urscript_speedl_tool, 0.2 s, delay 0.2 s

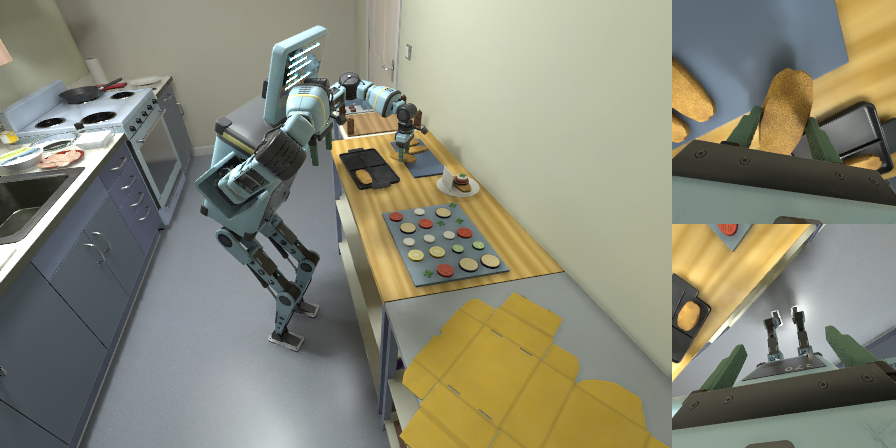R -74 517 1032, 0 100 0, -35 0 -94, 110. L 283 761 1454, 0 100 -1, -51 -1 -86, 61. Base. Camera 823, -3 62 78, 100 6 0

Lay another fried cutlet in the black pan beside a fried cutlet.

speedl(in_tool([0.000, 0.000, 0.000, 0.00, 0.00, 0.00]), a=5) # right
rq_move(0) # right
speedl(in_tool([-0.032, 0.111, 0.004, -0.02, -0.06, 0.70]), a=5) # left
rq_move(116) # left
set_base([0.000, 0.000, 0.00])
